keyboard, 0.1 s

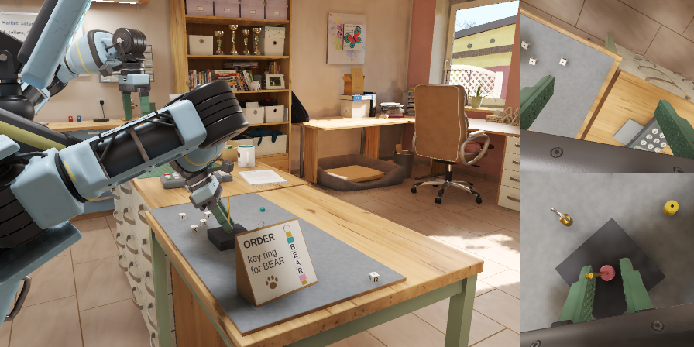R -86 369 937, 49 87 -2, -3 -1 -100, 28. L -360 118 1146, 0 100 0, -64 0 77, 110. Base. Camera 425, 0 25 97, 100 1 0

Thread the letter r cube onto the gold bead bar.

R> a6 r3 w1
